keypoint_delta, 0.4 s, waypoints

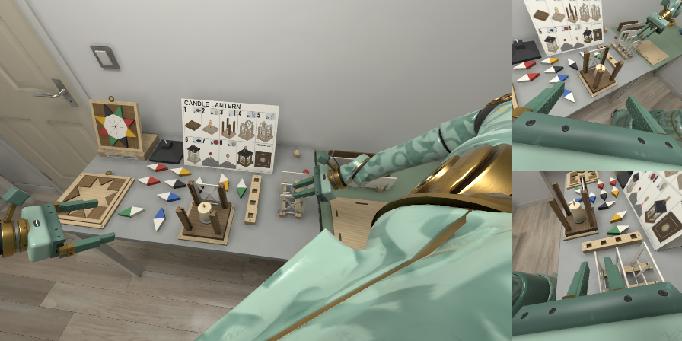R 138 574 410, -78 62 11, 12 -3 99, 28. L -375 460 242, 60 58 56, 68 1 -73, 110. Base. Head -38 49. Camera 1544, 0 76 66, 100 0 0

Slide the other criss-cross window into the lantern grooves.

R491539499499501500499500500 L500500500499500500500500500 B500500500 E501500
